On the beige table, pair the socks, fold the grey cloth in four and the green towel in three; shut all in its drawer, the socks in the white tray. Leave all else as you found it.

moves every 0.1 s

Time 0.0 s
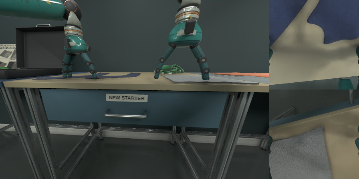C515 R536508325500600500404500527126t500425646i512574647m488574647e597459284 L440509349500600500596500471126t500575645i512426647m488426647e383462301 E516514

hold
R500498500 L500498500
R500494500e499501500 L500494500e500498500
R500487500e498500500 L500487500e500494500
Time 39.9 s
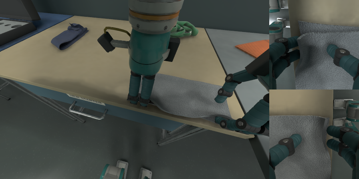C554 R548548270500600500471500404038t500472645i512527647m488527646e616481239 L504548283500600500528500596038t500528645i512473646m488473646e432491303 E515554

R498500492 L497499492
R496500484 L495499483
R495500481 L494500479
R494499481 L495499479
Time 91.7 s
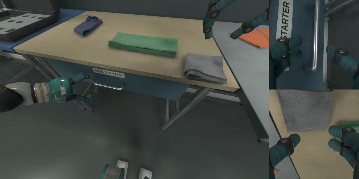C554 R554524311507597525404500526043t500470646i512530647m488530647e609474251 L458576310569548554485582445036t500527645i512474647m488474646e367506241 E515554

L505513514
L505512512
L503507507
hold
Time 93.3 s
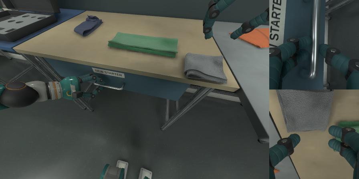C554 R554524311507597525404500526043t500470646i512530647m488530647e609474251 L460581315569549554485582445010t500514646i512488647m488485646e372511244 E515554

Lt500501500i500500499m500504501
Li500500499m500504500
Lm500505500
Lm500505500
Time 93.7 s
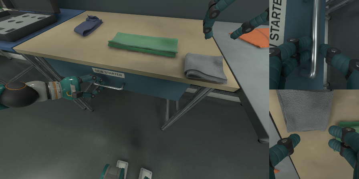C554 R554524311507597525404500526043t500470646i512530647m488530647e609474251 L460581315569549554485582445009t500516646i512488647m488490647e371511244 E515554

Lm500505500
Lt500495498i500503499m500502499
Lt500487495i500509497m500507496
Lt500480491i500515494m500512493
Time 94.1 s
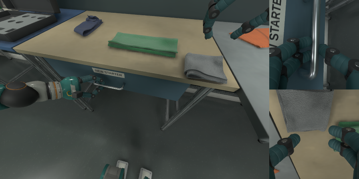C554 R554524311507597525404500526043t500470646i512530647m488530647e609474251 L460581315569549554485582445004t500513645i512489646m488494646e372511244 E515554

Li500515493m500513493
Lt500482491i500516493m500513494
Lt500481491
Lt500481490i500516493
Lt500480490
Li500517493
Lt500480489i500517492
Lt500479489
L499500498
L497499491
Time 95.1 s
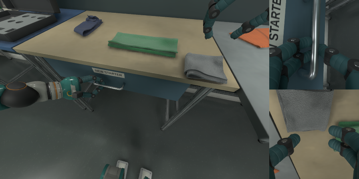C554 R554524311507597525404500526043t500470646i512530647m488530647e609474251 L460581315569548554486582445003t500512645i512490646m488495645e372511243 E515554

L495499482
L492500472
L491499464
L489499458
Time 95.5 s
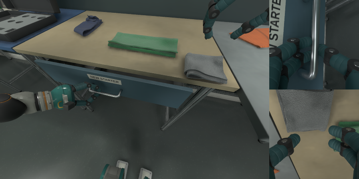C554 R554525311507597525403500526043t500470646i512530647m488530647e609474251 L457581303569549554485582445002t500512645i512489646m488495646e369511234 E515554

L489499456
L488499454
L488499452
L488499451e509495435
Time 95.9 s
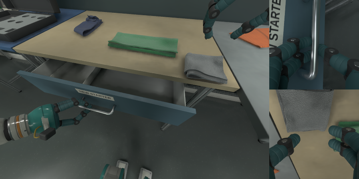C554 R554524311507597525403500526043t500470646i512530647m488530647e609474251 L452581284569549554485582445002t500512645i512489646m488495646e368510211 E515554

L488499451e515493433
L488499451e518489436
L488499452e522487440
L488499453e524485446
